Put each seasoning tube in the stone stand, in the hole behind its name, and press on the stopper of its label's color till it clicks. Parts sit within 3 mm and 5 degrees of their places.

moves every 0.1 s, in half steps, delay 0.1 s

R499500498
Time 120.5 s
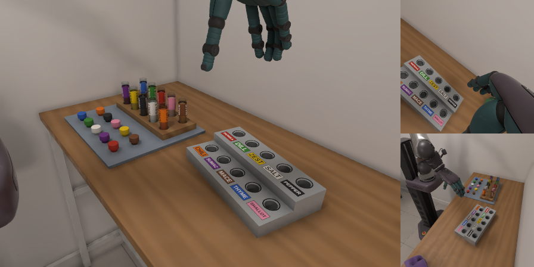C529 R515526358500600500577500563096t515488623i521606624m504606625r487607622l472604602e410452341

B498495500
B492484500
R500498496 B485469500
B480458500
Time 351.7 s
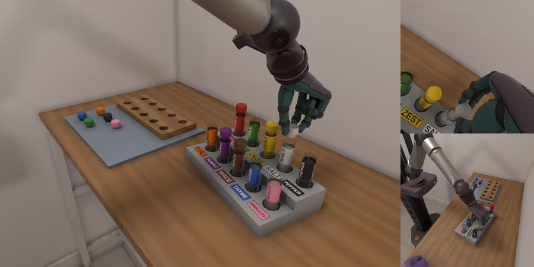C529 R550568384500600500583500555019t515527624i525561626m505562625r490543556l478542551e455472344

R497498499
R496498500
hold
hold
hold
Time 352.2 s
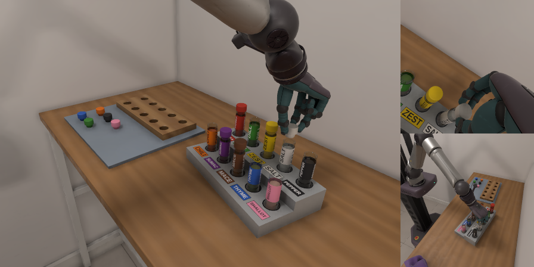C529 R549568384500600500583500555019t515527624i525561626m505562625r490543556l478542551e455472344

R500508500
R503516501
R502520499
R500518500t502521494m500491497
R497518499
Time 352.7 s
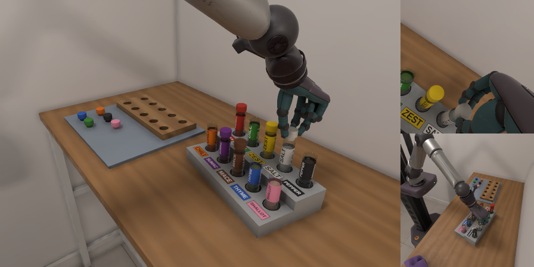C529 R550570384500600500583500555019t515527624i525561626m505562625r490543556l478542551e456473344

R497518499
hold
hold
hold
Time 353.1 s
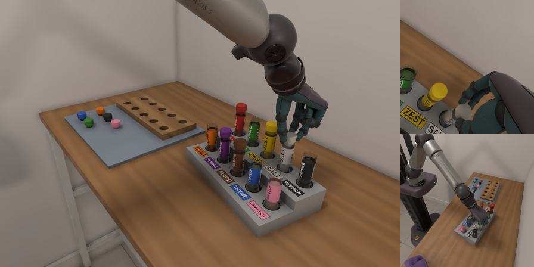C529 R550573384500600500583500555019t515527624i525560626m505561625r490543556l478542551e457474344

hold
R499502498t503527491i497486495m500490495
R499504498t503528490i497485495m500489495
R499508498
R499512498t504532488i496483493m500487494
Rt504535486i496481492m500485493
R497514499t505538483i496479491m500484492
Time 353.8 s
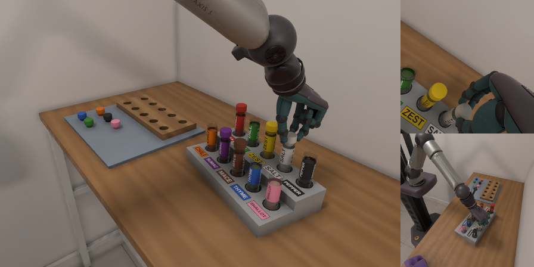C529 R550573384501600500584499555019t515527624i524560626m505561625r490543556l478542551e458474344

hold
R496514497
Rm499483491
hold
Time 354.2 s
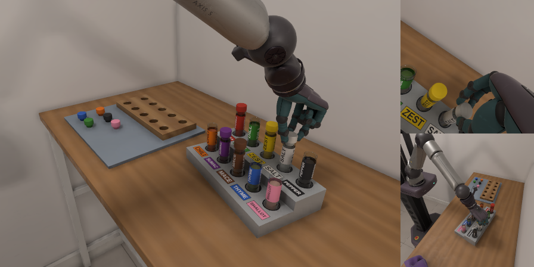C529 R550574384501600500584499555016t515529624i529558625m506562625r490543556l478542551e458474344

hold
R497518499
R497522499
R496524497
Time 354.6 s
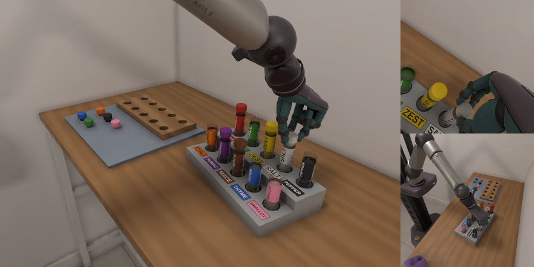C529 R550574385501600500584499555016t514529624i529557625m505562624r490543556l478542551e458474344

R496526497t507536484i491481491m500482492
R496526497t505536484i492484493
hold
Ri496481492
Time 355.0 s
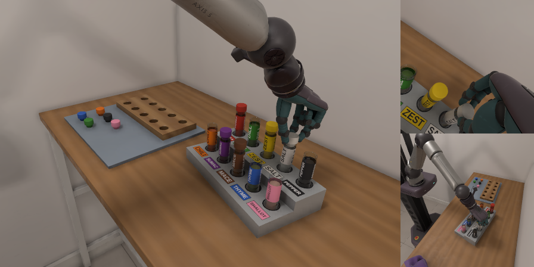C529 R550574385501600500583499555017t513529623i525559625m503562624r490543556l478542551e458474344

hold
hold
hold
R498510496t503519494i499490496m502490496
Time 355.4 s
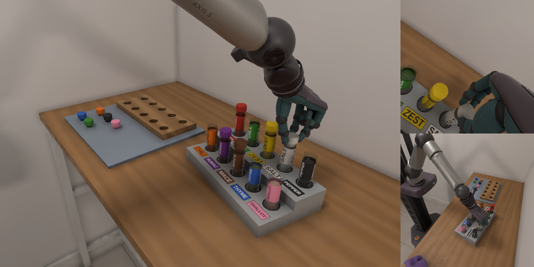C529 R550574385501600500583499555017t512529623i523559625m502563624r490543556l478542551e458474344

R497498495t501500500i501500500m500499500
R498494496t500498500i500502500m500502500
Rt500496500i499504500m499504500
Rt501491500i500513500m500511500r500499502l500499501
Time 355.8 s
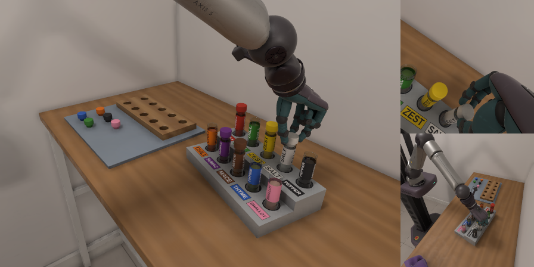C529 R550574384500600500583500555023t513526624i524562626m502565625r490543556l478542551e458474344

Rt502488500i500518499m502515500r500500504l501498505
Rt502492500i500512499m503508500r500499503l500499503
Rt501498500i500504500m503502500r500498506l501498504
Rm502499500l501498503
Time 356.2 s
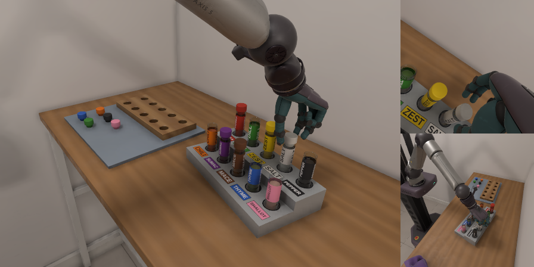C529 R550573384500600500583500555046t514516624i524577625m504577625r490542560l478540555e458474344

R497486499t500501501r500500503e493498508
R496460502m501500500r500500502l500500502
R476442515r500500502
R442440535l500500501
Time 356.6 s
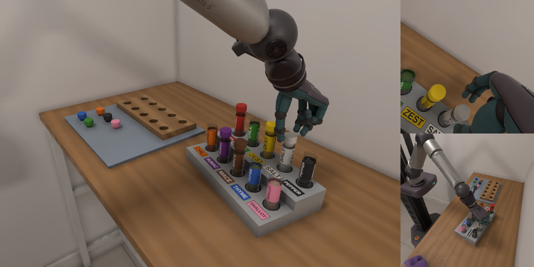C529 R549568385500600500583500555044t514517625i524576625m506576625r490541565l479539558e455472345

R405458552l500500501
R387478564r500500501
R379498567
R379510567
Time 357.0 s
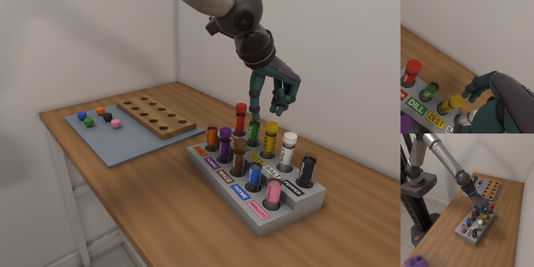C529 R532563395500600500583500555044t514517625i524576625m506576625r490540566l478539559e441465349

R379516567
R379520567
R379524567
R379526567
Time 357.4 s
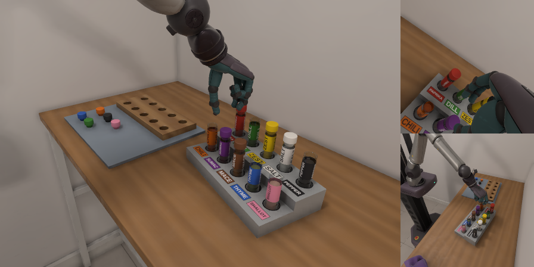C529 R512567407500600500584500555044t514517625i524576625m506576625r490540566l478539559e428463354

R379526567
R381528566
R381530566
R383532565
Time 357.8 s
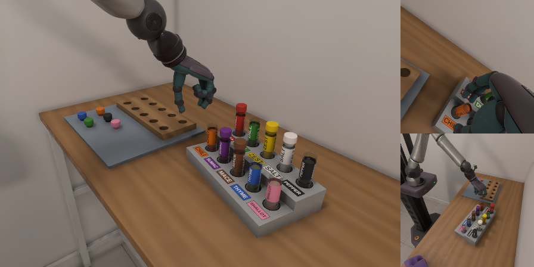C529 R492572419500600500584500555044t514517625i524576625m506576625r490540566l478539559e414465362

R380532565e400532550
R383532565e395538545
R383532565e393544542
R383534565e395550537
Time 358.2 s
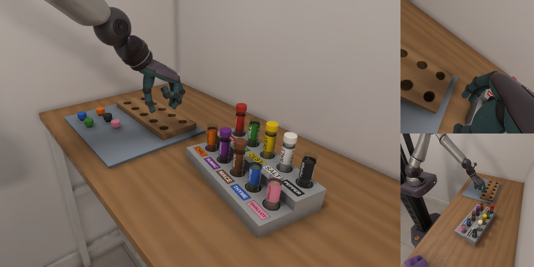C529 R472577430500600500584500555044t514517625i524576625m506576625r490540566l478539559e397471370

R383536565e396556534
R383540565e398562528
R384544563e401566527
R386548562e406572522
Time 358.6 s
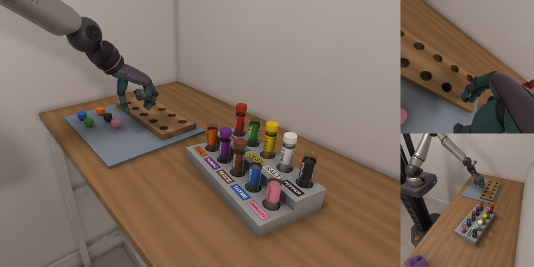C529 R452584442500600500584500555044t514517625i524576625m506576625r490540566l478539559e379480375

R400550554e420570519
R421552543e438564519
R449542527e461548516
R473526514e480528510
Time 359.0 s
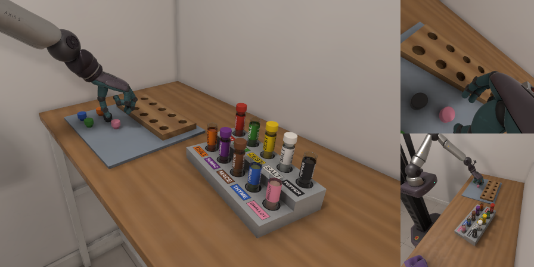C529 R438593450500600500584500555044t514517625i524576625m506576625r490540566l478539559e368491378

R490510503e493512504
R497500499e498504501
Re500502500
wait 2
R501512497t501506500i500495500m500496500
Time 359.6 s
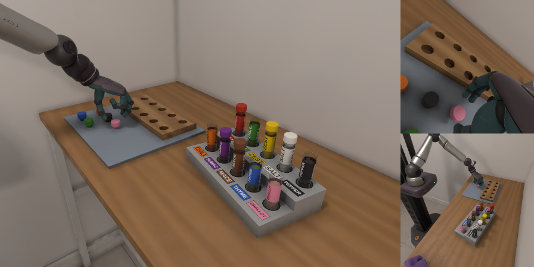C529 R437594451500600500583500555044t514517625i524576625m506576625r490540566l478539559e367492378

R501524497
R501532497i500495500m500496501
R501530497t500505500i500495500m500496501
R501520497t500505500i500495500m500495500
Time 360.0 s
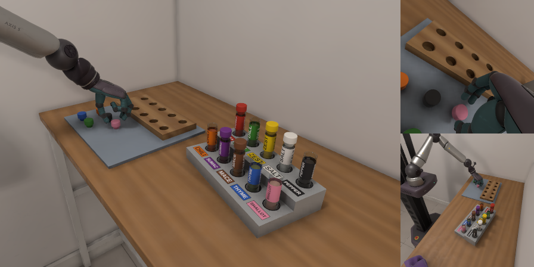C529 R437598451500600500583500555034t515523625i524571625m506572626r490540566l478539559e367495380

R501510497t500505500i500495500m500494500
Rt500505500i500495500m500494500
Rt500505500i500495500m500495500
Rt500501500i500499500m500499500
